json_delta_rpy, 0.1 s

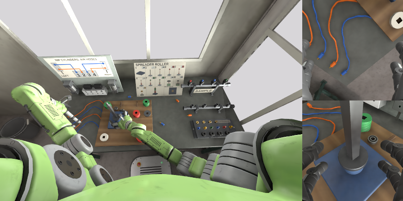R 431 223 101, 58 67 -48, 76 -65 0, 86, tips 19 -52 147, 18 51 147, -18 51 147, -18 -51 147. L 407 472 221, 4 -5 -100, -75 -66 0, 126, tips 18 74 147, 18 -74 147, -18 -74 147, -18 74 147. Base. Camera 102 -2 840, 53 -4 -85, -7 -100 0

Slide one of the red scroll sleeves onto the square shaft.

{"right": {"position": {"x": -12.2, "y": -13.8, "z": 2.3}, "rotation": {"roll": -0.3, "pitch": 0.1, "yaw": 0.9}, "grip": 0.70}}
